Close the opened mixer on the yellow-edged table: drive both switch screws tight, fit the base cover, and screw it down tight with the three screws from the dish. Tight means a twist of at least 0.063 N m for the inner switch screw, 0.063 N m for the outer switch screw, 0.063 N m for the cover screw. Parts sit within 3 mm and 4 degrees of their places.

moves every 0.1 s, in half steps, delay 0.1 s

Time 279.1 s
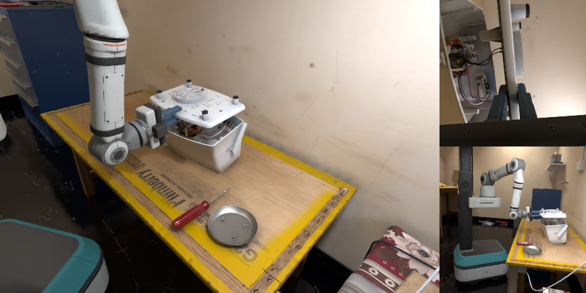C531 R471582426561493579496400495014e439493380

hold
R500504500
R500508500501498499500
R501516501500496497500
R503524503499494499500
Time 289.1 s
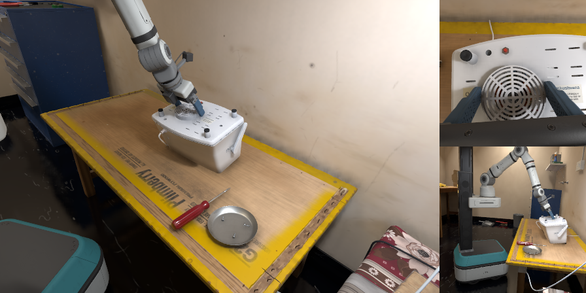C531 R476592450533584544581499441093e416460404

R505502494
R507502498
R507500501
R503500503
R500502500
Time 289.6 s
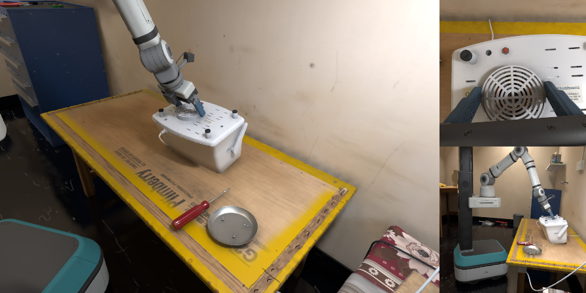C531 R477592450532584544581499441093e417461404

hold
R499500499500500500500
hold
hold
R500500500500500500513
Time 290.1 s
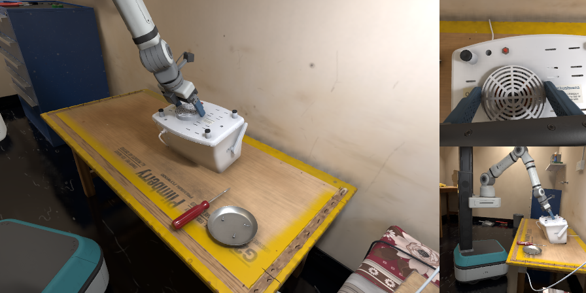C531 R476592450532584544581499441093e417461404

R499498499
R499492499
R500484497
R501474490499498499500
R503468479497494497500
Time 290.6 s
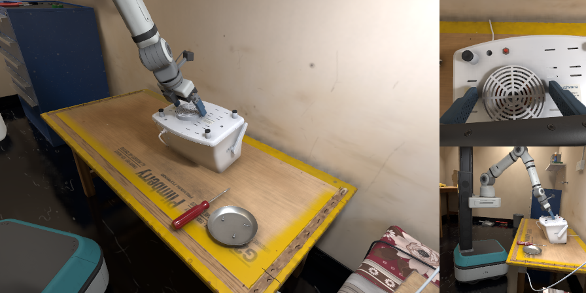C531 R476591450532584544581499441106e416459403

R513466457494484495500
R524470433493472490460
R536482405488460486460
R547494385485452484460
R553504375481446482460
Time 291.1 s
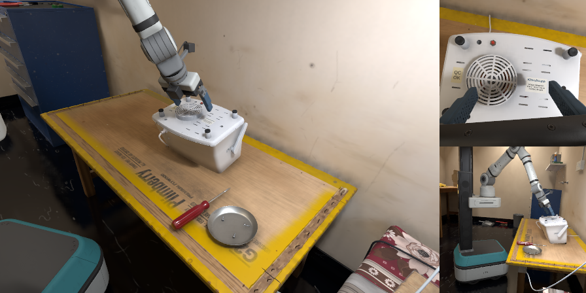C531 R482583435530584545591490459103e416454392

R555510371479442481460
R553520375477438481460
R554534381475436483460
R553556390473432485460
R551574398470428488468
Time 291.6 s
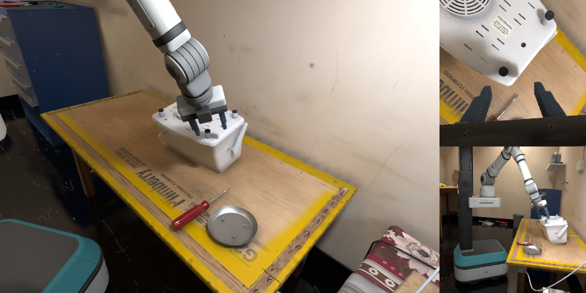C531 R497587403520588543595471515058e426462373

R550592408464426491500
R549604415462424494500
R549606420460426496500
R547598426462430497500
R539582438467440497500
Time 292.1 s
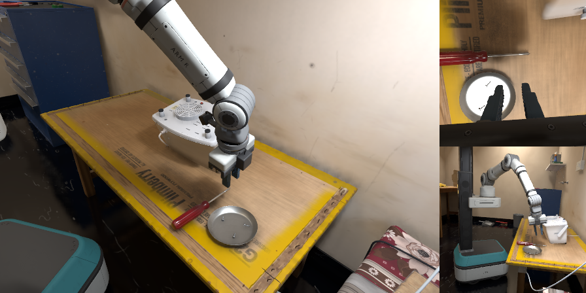C531 R510611378503597522559480579026e439490366

R531566452472454498500
R521544468480470498500
R514524485487482499500
R507510495
hold
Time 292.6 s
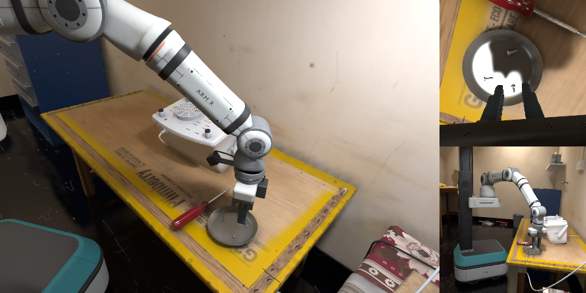C531 R517627367500600501524499597026e443511366

hold
hold
hold
R500500500500500500497
R499504501
R496508502500498500500
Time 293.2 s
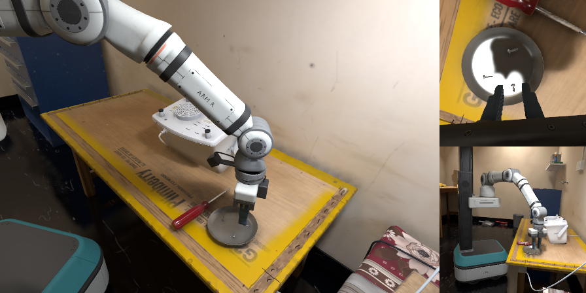C531 R518627367500600500523500597026e443512367

R494510503500498500494
R496508502500500500491
R496510502500500500500
R496510502500498500497
R494510503
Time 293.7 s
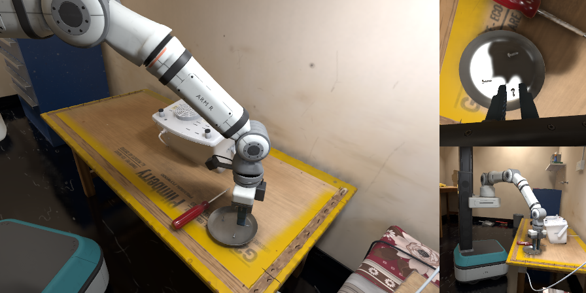C531 R516630367500600500523500597015e443513367

R496510502
R497510500
R501510499
R503508500
R504510498
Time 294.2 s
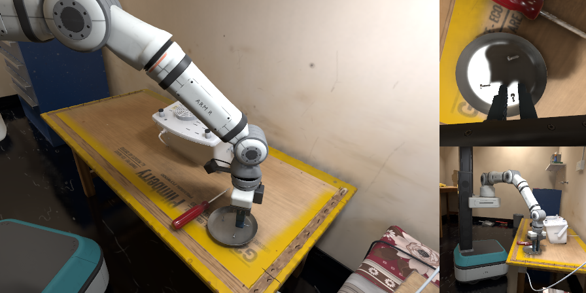C531 R516633367500600500522500598015e444514367

R504510498
R506510497
R504508498
R497500500
hold
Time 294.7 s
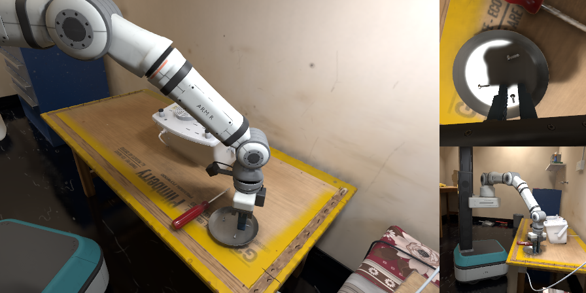C531 R517634367500600500522500598015e444518367

hold
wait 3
R500500500500500500485
hold
hold
hold
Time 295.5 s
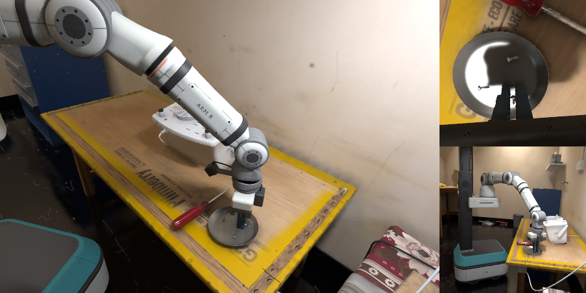C531 R516634367500600500522500598005e444517367

hold
hold
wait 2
R500492500
R499480501
R495460512506506500500
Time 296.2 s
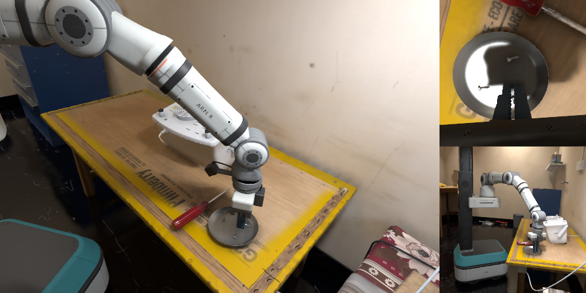C531 R516634367500600500522500598005e444516367

R488442522514514502500
R477420539527526506500
R468402558539538508500
R460390575547550511500
R454384585556558514500
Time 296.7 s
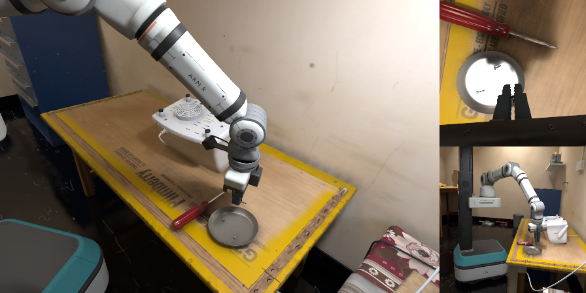C531 R512617375498598518540484590005e441498366

R451384591559560516500
R451390597557560518500
R452410605555558521500
R450430615552554524500
R449454625549552526500
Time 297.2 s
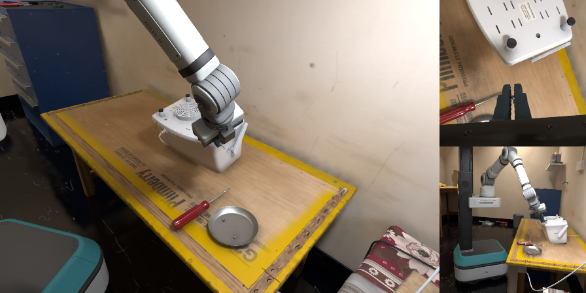C531 R499588399507579561582461542005e432472365

R447472634546550527500
R447484636542546528500
R448488635536542526500
R451494629531540523500
R453498618525536520500
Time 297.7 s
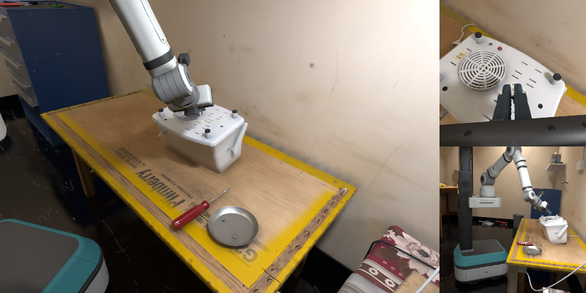C531 R485581434522555580597478488005e427465380

R461502598519528518500
R469504578513520512500
R479504552509514508500
R488502530504508504500
hold
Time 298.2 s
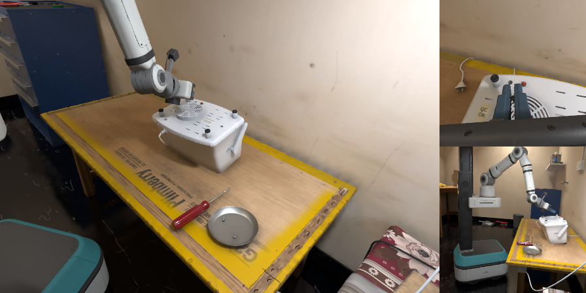C531 R475581457535547581593495463005e423466397

R497500503
hold
R500500500
hold
R505502507
R506502517
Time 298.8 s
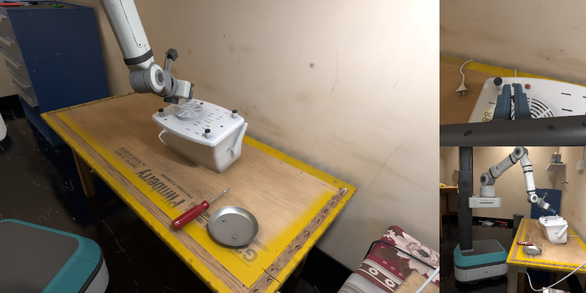C531 R474581459536547581592496462005e423466399

R512504531
R517504540
R519508542
R515510536501502499500
R511516524
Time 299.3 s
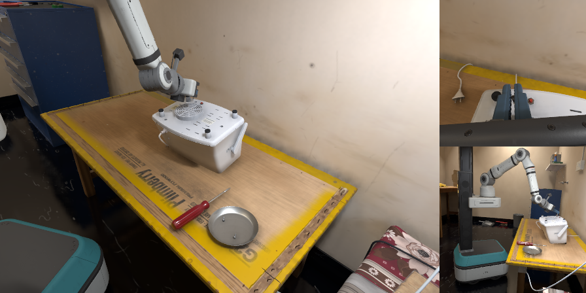C531 R478583468536547581592496462005e423469403

R505518513
R503518503
R501516499
R500510497
R500504497
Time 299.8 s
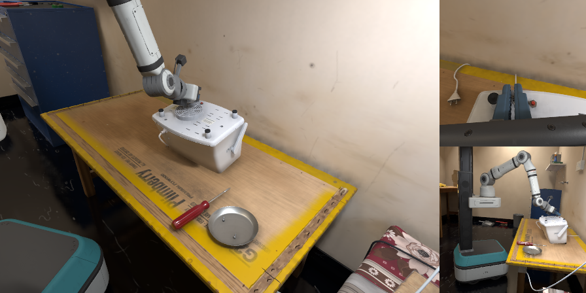C531 R479588470536546581592496461005e424474406

R500502497
R499502499499500501510
hold
R499500499
hold
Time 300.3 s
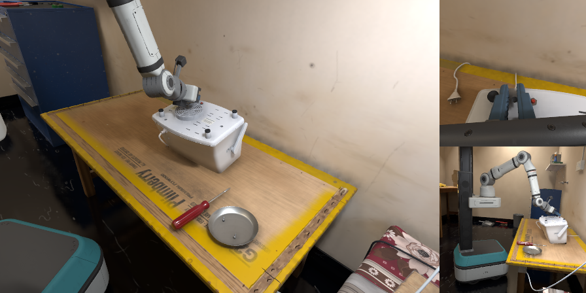C531 R479588470536546581592496461014e425474406

hold
hold
R500494497
R497488492
R492480479500498497500
R492474465495494493500
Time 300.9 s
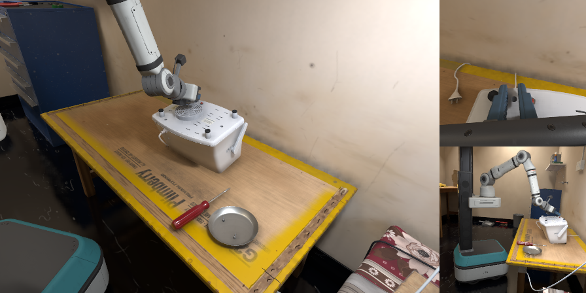C531 R479586468536546581592496461015e424473405

R496472439488484483500
R504476416481472474503
R513486395470458461500
R523494382463446449510
R528502373458438442500
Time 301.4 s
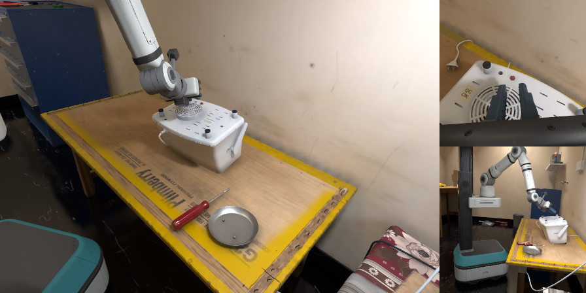C531 R480581448528552580594468488022e425465392

R532508369455434439500
R532512371455430439500
R532514374455428442500
R531520379454426444500
R530524383454424447500
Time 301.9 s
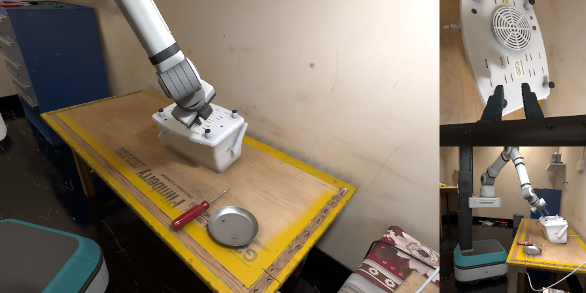C531 R489583414513571570549434557026e427464372

R530536394454420452500
R529550404456418456500
R528568420456414462500
R528582428458412466500
R527592435458410472500
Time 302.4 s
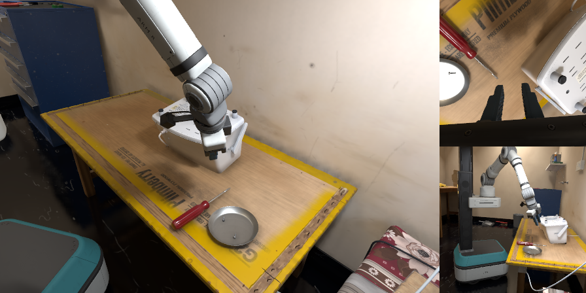C531 R497596388503590544466459585026e432471364

R526596440459410476500
R525594444461410480500
R525590447463414484500
R521578454470426488500
R516562465476440491500
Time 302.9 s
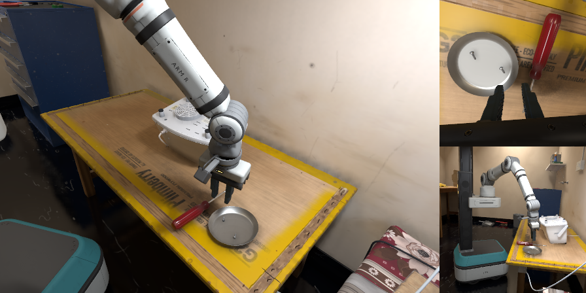C531 R503620372498599512408494538026e440491366

R512542478483458495500
R508526488489474498500
R504514496494488497500
R501504499
hold
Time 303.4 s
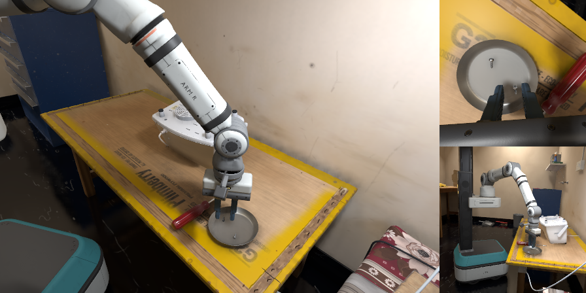C531 R506628368500600500401500510026e442501367

hold
R499504501500500500497
R497508503500498500488
R497514503500496500500
R496518502500494500500
